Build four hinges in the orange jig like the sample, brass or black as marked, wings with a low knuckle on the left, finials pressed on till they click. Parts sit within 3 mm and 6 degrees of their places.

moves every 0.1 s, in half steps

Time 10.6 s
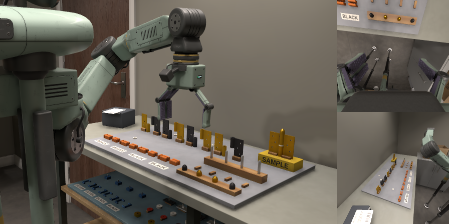C512 R508553468500600500575500434120e453515535

hold
B505503500
B516509500
B528517500
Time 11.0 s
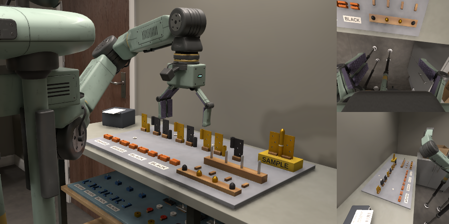C512 R509553472500600500575500434120e453515538

B535521500
B534520499
B523513499
hold
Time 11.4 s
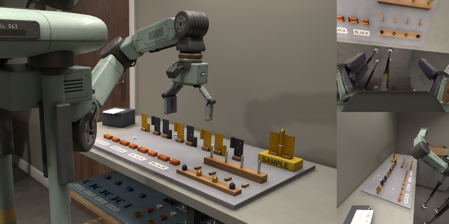C512 R512553487500600500575500434120e456516554

hold
hold
hold
hold
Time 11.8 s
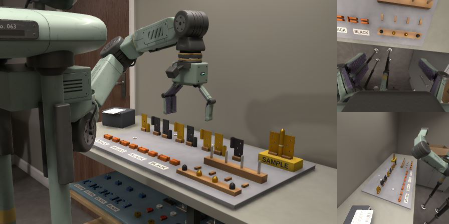C512 R512553486500600500575500434120e456515553

hold
R496502512500496500460
R493506530500490500460
R487508556500482500460
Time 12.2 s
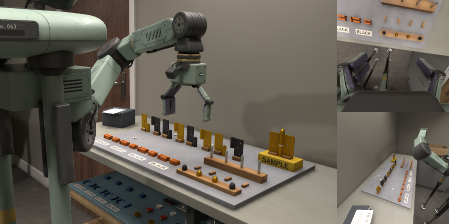C512 R511554491500600500578500438111e454517555

R481510576500476500460
R474510592500472500460
R474512598500472500460
R474512600500472500460
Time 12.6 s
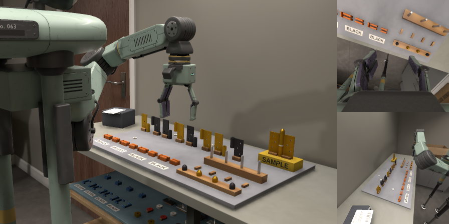C512 R506556511500600499589499455075e438524561

R474512598502472502460e426522511
R476512598502472502460
R476512598502474500460e432520503
R476514600502472500466e424496489
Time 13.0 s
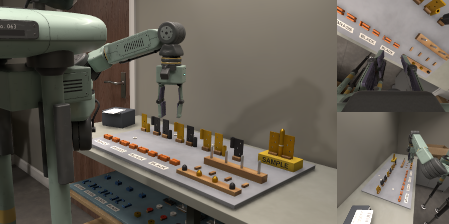C512 R500559533500600499597500475039e422529563

R474512602502472500500e428490483
R472512599502472500500
R474512598502472500500
R476512598500472500500
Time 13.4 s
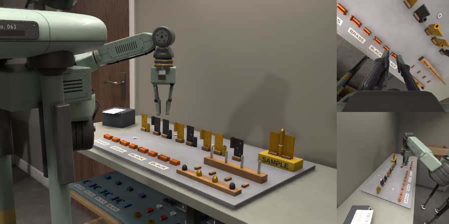C512 R494562554500600500600500496018e409530560

R476512600500472500500e468494487
R476514600502472500500e470478481
R476512598502472500500e480486488
R474512602502472500500
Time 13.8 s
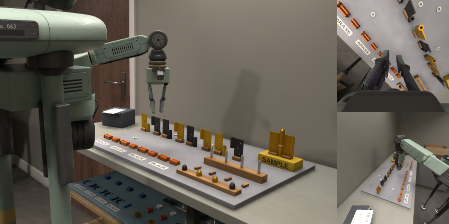C512 R488565576500600499598500518018e404529558

R474514600502472500500
R476514600502472500500
R478514598502474500500
R476514600502472500500
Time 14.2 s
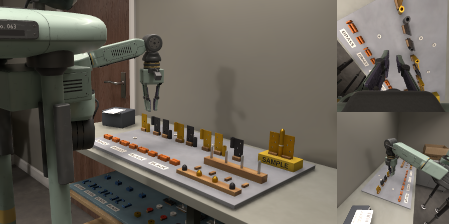C512 R482568598500600499592500538018e404531559

R476514598502472500500
R478514598502472500500
R478516598502472500500
R480518594502474500500
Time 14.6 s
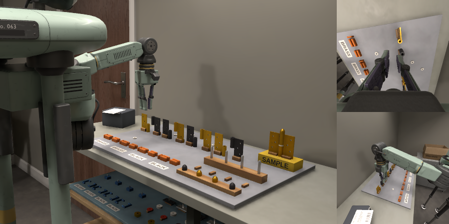C512 R476571620500600499582500557018e410533562

R482520584502474500500
R487524564504480502500
R493528540504488500500
R500536518502494500500
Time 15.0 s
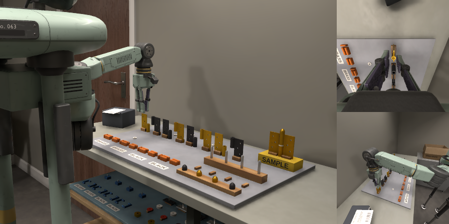C512 R473577632500600500574500567018e416536564

R504540504
R504536500
R502526500
hold
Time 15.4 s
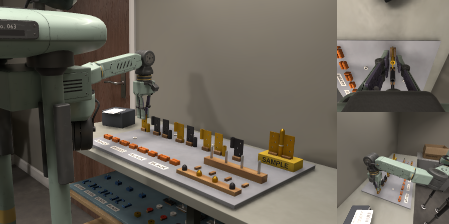C512 R473584632500600500574500567018e415540565

R500504498
hold
hold
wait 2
R502500498500500500482
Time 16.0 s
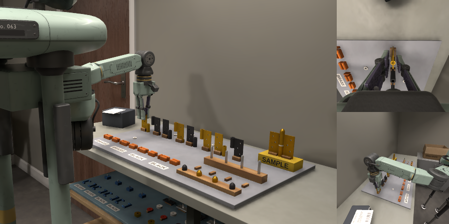C512 R473584632500600500574500567018e415540565

hold
hold
hold
hold
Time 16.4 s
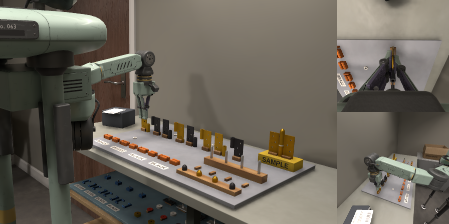C512 R474584632500600500574500567003e415540565

hold
hold
hold
R500496500
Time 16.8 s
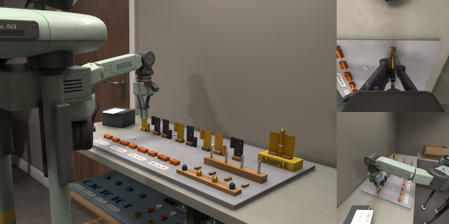C512 R473584632500600500574500567002e415540565

R500484500
R500470500
R500460500
R498460498
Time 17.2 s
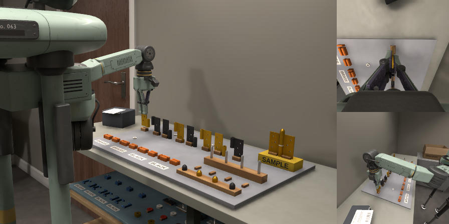C512 R473578632500600500574500567002e416538565

R492470492
R480482482
R461492463
R443498447
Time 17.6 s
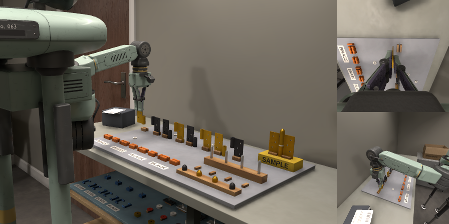C512 R467575626500600501574500567002e410535562

R433504437
R429506431
R429508431
R427510431
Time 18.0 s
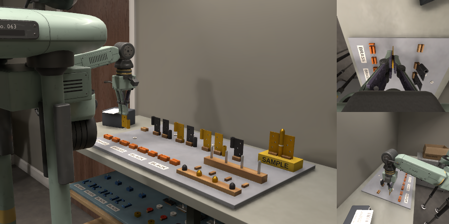C512 R452576611500600501574499567002e388535553

R431510435
R439510441
R455510457
R473510473
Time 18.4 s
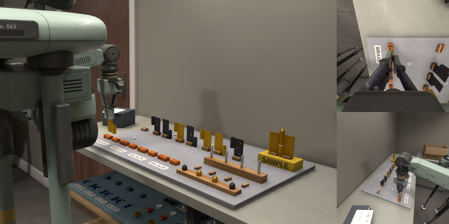C512 R440578599500600501574500568002e374537543

R486510488
R496510496
hold
hold
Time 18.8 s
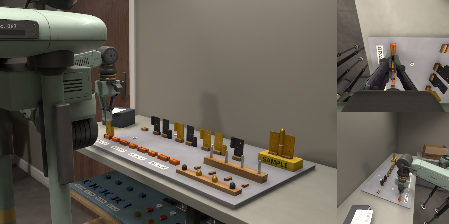C512 R440580598500600500574500567002e372538541

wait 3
R500502500
R500504500
R500506500
R500508500
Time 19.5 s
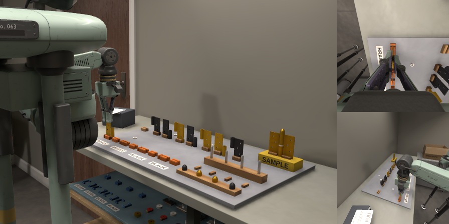C512 R440581598500600500574500567002e372539541

R500510500
R500510500
R500510500
R500510500
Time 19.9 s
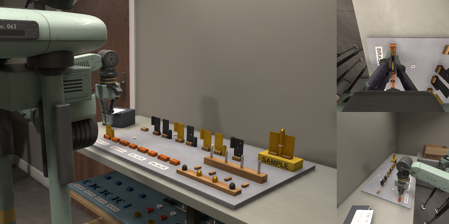C512 R440583598500600500574500567002e372540541

R500508500
R500504500500500500512
hold
hold
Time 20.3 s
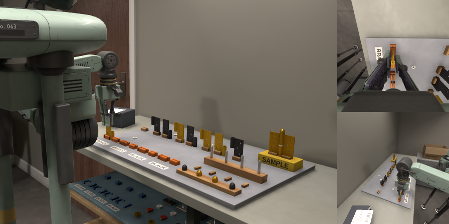C512 R440584598500600500574500568014e372540541

hold
hold
hold
R500486500
R500472500500500500503
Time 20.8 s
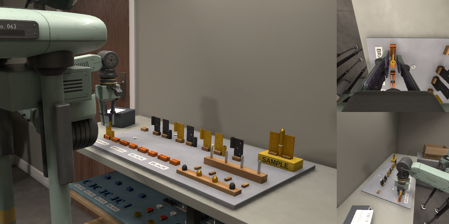C512 R440583598500600500574500568018e372540541

R500466500
R500466500
R510472492
R522480482
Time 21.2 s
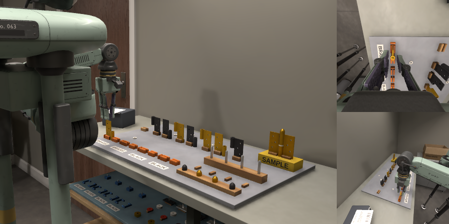C512 R440576598500600500574500568021e373536541

R545486467
R565492451
R575496443
R581498440
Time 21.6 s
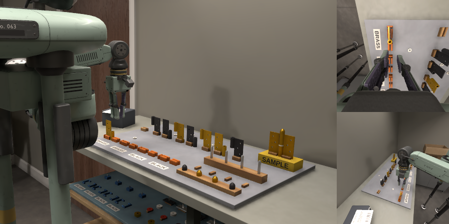C512 R453574588500600500574500567021e377533544

R581498440e536478519
R581500438e540476519
R581500438
R581502440
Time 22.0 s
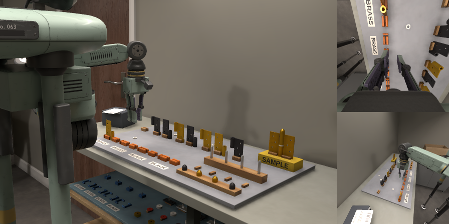C512 R471574575499600500574500568021e386528548

R583502440
R583502438e561498533
R581502440e565510537
R583502438e573500531
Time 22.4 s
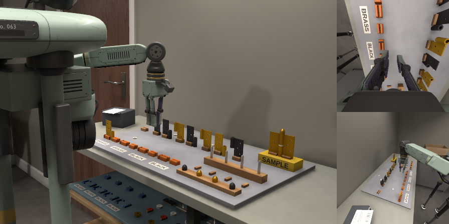C512 R490574561499600500574500568021e401526556

R581502440e576488521
R581502440e582504526
R581504438e589516528
R581504440e590504516
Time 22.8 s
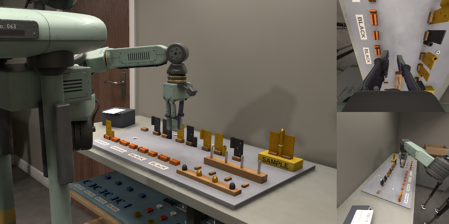C512 R508575548499600500574500567021e420527561

R581506440500500498500e588492504
R581506438e594508506
R577508444e594524508
R569514449e584516500
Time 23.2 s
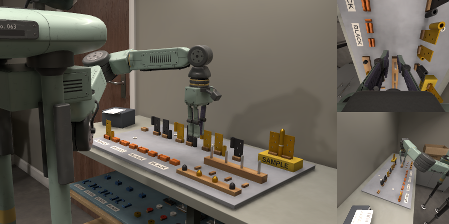C512 R525576535500600500574500568021e441528563

R553518461e560508495
R530524477
R512536490
R504544496
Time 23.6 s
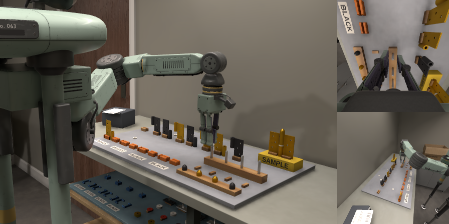C512 R533582529500600500574500567021e450530562

R500538500
R500528502
R500514500
R500504500
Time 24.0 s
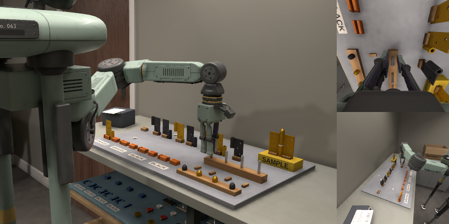C512 R534588529500600500574500567021e450533563

hold
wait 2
R500500500500500500479
hold
hold
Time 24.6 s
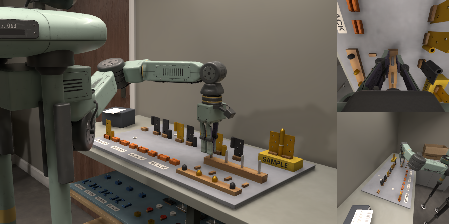C512 R534588529500600500574500567013e450533563

hold
hold
hold
hold
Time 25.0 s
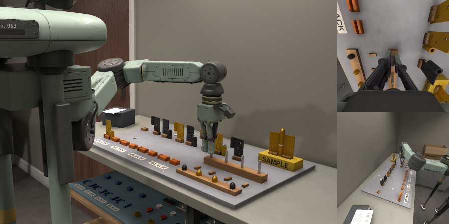C512 R534588529500600500574500567007e450533563

hold
R500490500
R500470500
R500456500
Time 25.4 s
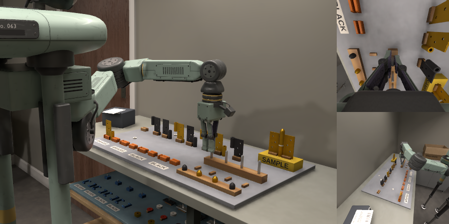C512 R534585529500600500574500567006e450532563

R500452500
R494456504
R486468510
R468480523
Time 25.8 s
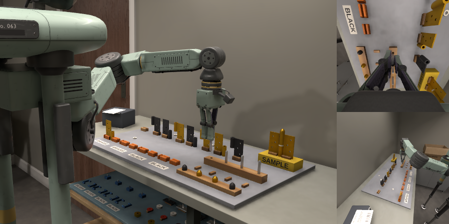C512 R532576530500600500574500567006e448528562

R447486539
R431490551
R423496556
R423498558
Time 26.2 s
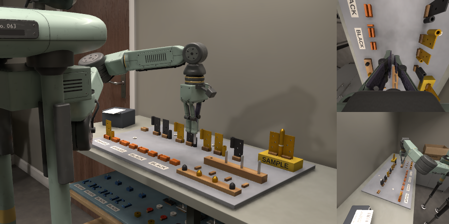C512 R518574540501600500574499567006e432529564

R421500560
R421500558
R421502558
R423502558
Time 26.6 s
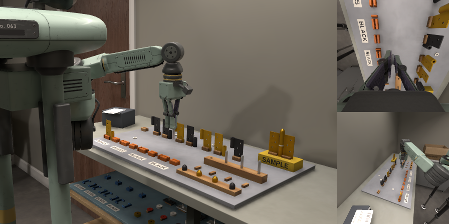C512 R500574553501600500574499567006e413534563

R421502558e417492470
R421502558e419486464
R421502558e427504471
R423502558e435512473
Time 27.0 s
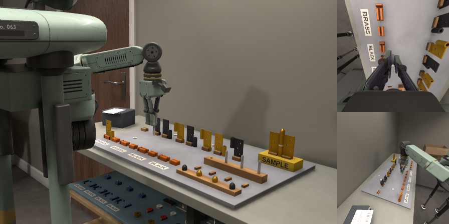C512 R483575566501600500574500567006e395535556

R421502558e437494463
R421502558e441490461
R421502560e449504467
R421504560e455510471
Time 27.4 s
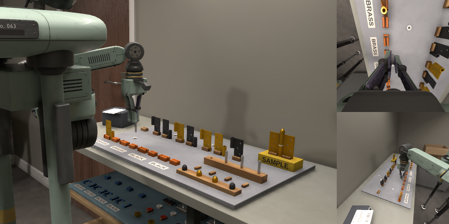C512 R465575578501600500574500567006e382535549

R421504558e461488463
R425504557e467484465
R429502553
R439504545
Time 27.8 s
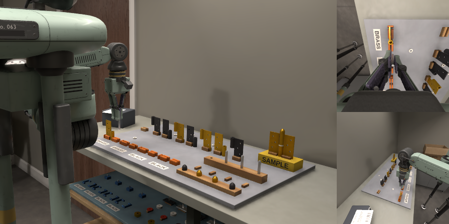C512 R448576591501600500574500567006e375535542

R461506529
R480508516
R492508506
R498508500
